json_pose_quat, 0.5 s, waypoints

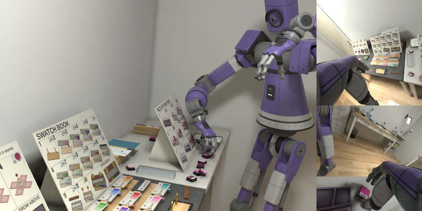R 343 -65 38, 0 0 -100, -14 99 0, 46, tips 15 16 125, 24 77 125, 6 77 125, -10 40 66. L 428 363 463, 0 0 -100, -100 0 0, 96, tips 15 12 123, 21 -106 124, 4 -106 125, -13 -107 122. Base. Camera 1490 1409 625, -49 -85 -21, -87 49 8
{"right": {"position": [0.343, -0.065, 0.038], "rotation": [0.002, -0.069, 0.998, -0.002], "gripper": 0.046, "thumb": [0.015, 0.016, 0.125], "index": [0.024, 0.077, 0.125], "middle": [0.006, 0.077, 0.125], "ring": [-0.010, 0.040, 0.066]}, "left": {"position": [0.428, 0.363, 0.463], "rotation": [0.001, -0.707, 0.708, 0.000], "gripper": 0.096, "thumb": [0.015, 0.012, 0.123], "index": [0.021, -0.106, 0.124], "middle": [0.004, -0.106, 0.125], "ring": [-0.013, -0.107, 0.122]}, "base": [0.000, 0.000, 0.000]}

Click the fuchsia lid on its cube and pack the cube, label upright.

{"right": {"position": [0.344, -0.065, 0.019], "rotation": [0.002, -0.068, 0.998, -0.002], "gripper": 0.036, "thumb": [0.015, 0.024, 0.123], "index": [0.024, 0.072, 0.125], "middle": [0.006, 0.073, 0.124], "ring": [-0.010, 0.040, 0.065]}}
